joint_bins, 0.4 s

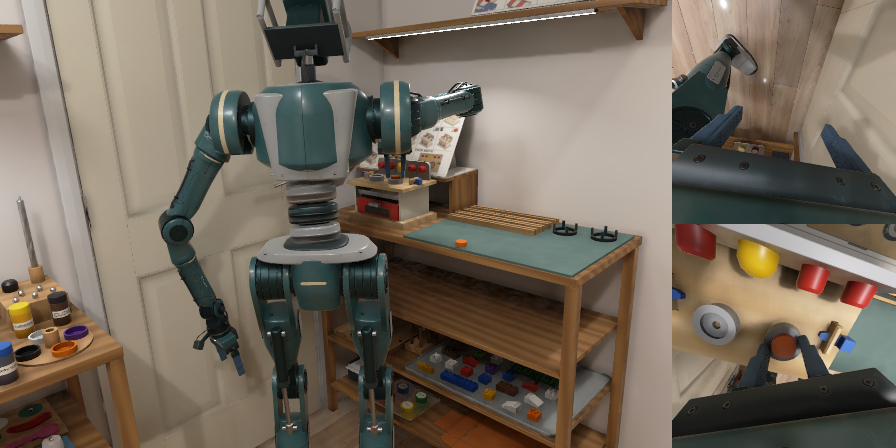R joints 95 41 -102 91 -87 81 62, 505 -205 1031, 1 0 -100, -21 -98 0, 41. L joints -10 35 -54 53 -130 10 147, 131 327 514, 14 -14 -98, 72 70 0, 110. Torso joints 490. Base. Camera -1325 -215 1387, 95 12 -28, 11 -99 -6

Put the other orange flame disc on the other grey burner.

137 146 133 147 135 138 131 105 127 128 129 129 126 129 129 255 128 128 128 128
